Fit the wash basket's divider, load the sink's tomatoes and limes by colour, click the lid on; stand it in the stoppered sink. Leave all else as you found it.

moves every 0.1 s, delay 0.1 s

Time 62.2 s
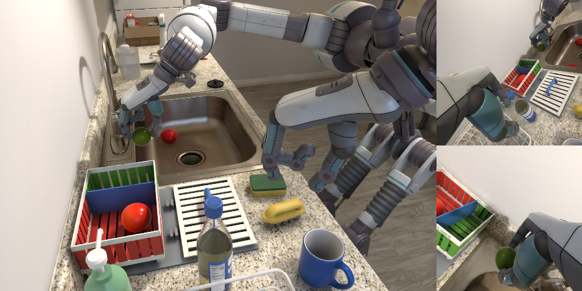C533 R442600428487599503407489466030t522523653i522591655m509555579e494545546 L527562333492600502595508471023t521472653i522412655m509445593e658555315

R484488450500500503500
R484493450500500503500
R485498453500499503500
R487501459500499503500
R490502471
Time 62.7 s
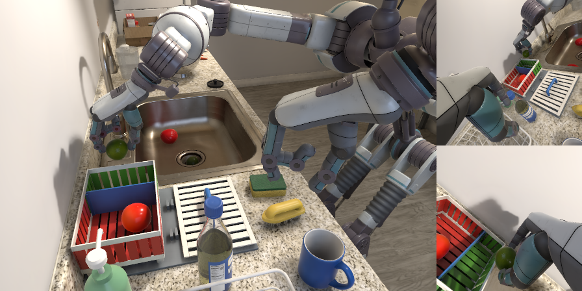C533 R434595404484599504407486465030t522523653i522591655m509555579e494544524 L527562333492600502595508471023t521472653i522412655m509445593e658555315

R494501483499500502500
R497500493
hold
hold
R500500501500500501500
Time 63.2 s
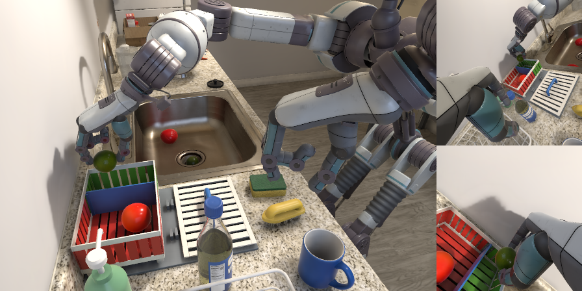C533 R431595395481598503408484465030t522523653i522591655m509555579e495545514 L527562333492600503595508471023t521472653i522412655m509445593e658555315

hold
R500500500
hold
R500501499499500502500
R500502498498500504500
